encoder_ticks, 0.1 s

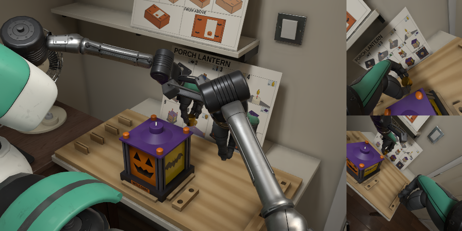R joints 98 83 -60 131 -92 83 -142, 412 -252 1115, 0 1 -100, 98 20 0, 0, tips 15 40 123, 24 48 125, 6 49 124, -10 42 61, -21 40 54. L joints 125 10 -116 78 85 -61 72, 609 -34 1030, 1 0 -100, -100 1 -1, 23, tips 15 -27 124, 24 -65 125, 7 -66 125, -10 -42 56, -22 -42 51. Torso joints 241. Base. Camera -119 -508 1556, 69 51 -52, 59 -81 0
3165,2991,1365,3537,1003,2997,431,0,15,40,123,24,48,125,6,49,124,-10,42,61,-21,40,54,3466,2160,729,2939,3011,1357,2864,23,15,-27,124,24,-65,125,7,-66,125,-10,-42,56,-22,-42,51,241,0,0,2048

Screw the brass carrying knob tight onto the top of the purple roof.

3165,2992,1365,3537,1003,2996,431,0,14,43,122,24,50,125,6,49,125,-10,42,60,-21,40,54,3512,2159,736,2980,3027,1266,2976,9,17,-41,120,22,-57,123,6,-60,123,-11,-43,55,-22,-42,51,241,0,0,2048
